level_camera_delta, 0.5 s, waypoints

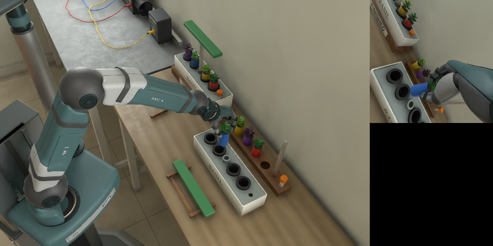R 138 964 786, 17 97 -16, 70 -1 71, 28, tips 16 25 125, 21 68 126, 4 68 125. Base. Camera 1154, 0 76 65, 100 0 0

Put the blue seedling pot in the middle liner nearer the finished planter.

R487531504500499501485t499508498i500495499m500497499 B500500500
